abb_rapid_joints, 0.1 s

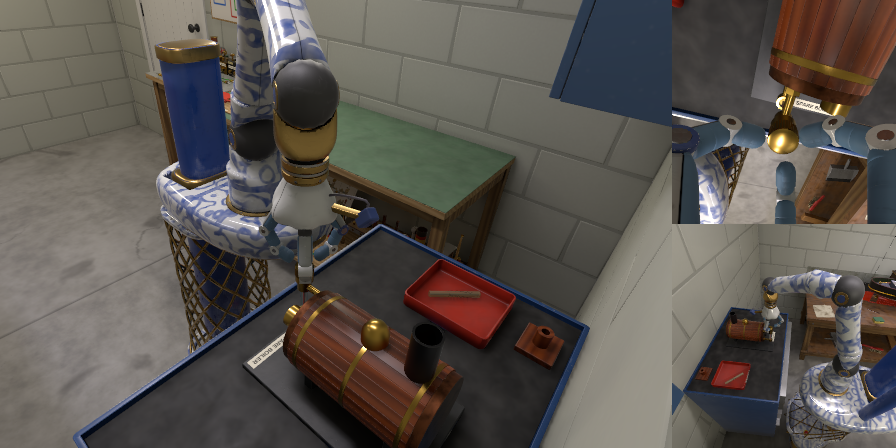R joints 18 14 -15 100 4 66 71, 428 -214 152, -1 0 -100, -26 -97 0, 33, tips 0 -26 132, 21 11 132, -20 14 132. Torso joints 586. Base. Camera 745 -538 540, -52 64 -57, 76 65 5
MoveAbsJ [17.5,14.4,-14.8,100.3,3.6,66.0,71.5], vmax, fine, tool0;
g_MoveTo 33.4;
Set_thumb [0.0,-25.9,131.6];
Set_index [21.3,10.7,132.2];
Set_middle [-20.3,13.7,132.0];
Set_torso [585.5];
Set_base [0.0,0.0,0.0];

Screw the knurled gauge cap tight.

MoveAbsJ [17.2,11.9,-15.0,98.9,2.9,69.4,71.4], vmax, fine, tool0;
g_MoveTo 47.7;
Set_thumb [0.0,-32.2,132.6];
Set_index [29.2,16.1,132.5];
Set_middle [-27.1,16.6,133.0];
Set_base [-0.2,0.0,0.0];
